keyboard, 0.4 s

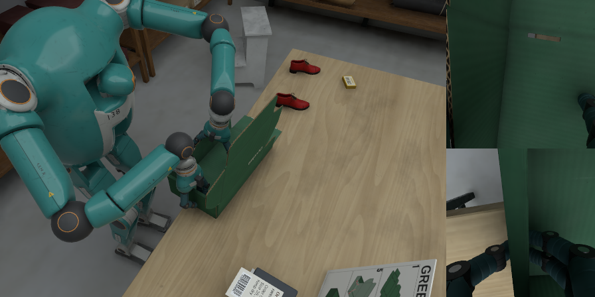R -92 843 529, 11 99 -7, 56 0 83, 6, tips 0 -12 143, 12 12 145, -12 11 145. L -44 845 725, -14 99 6, 87 15 -47, 126, tips 0 75 145, 12 -74 147, -12 -74 146. Base. Camera 1674, -1 75 66, 100 1 0

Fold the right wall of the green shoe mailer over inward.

R> d3 f2 w4 z8 thumb 0 -4 1 index 0 4 0 middle 0 4 0 L> x1 thumb 0 -1 0
